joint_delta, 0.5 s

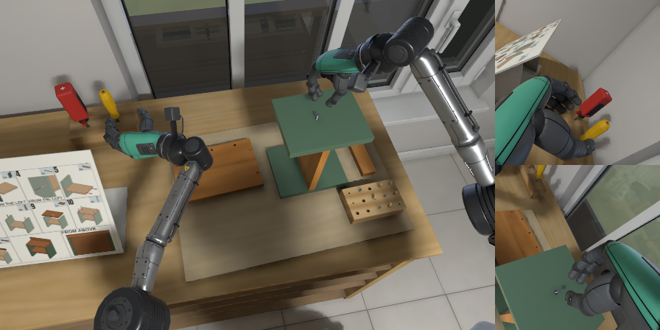R joints 91 22 -46 68 65 -90 2, 626 -99 326, -1 0 -100, 83 56 -1, 16, tips 15 31 125, 24 62 126, 6 62 125, -10 40 66, -21 39 59. L joints 76 30 -68 67 -8 -86 167, 741 335 240, 94 24 -25, 24 -97 1, 54, tips 15 -12 125, 21 -81 126, 4 -81 126, -12 -82 121, -28 -84 109. Torso joints 278. Base. Camera 191 179 880, 49 -12 -87, -24 -97 1

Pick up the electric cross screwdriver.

R501498499496499501499501t500500500i500500500m500500500r500500500l501500499 L496509503509500494500499i500501500m500500500r500500500l500500500 B501501497
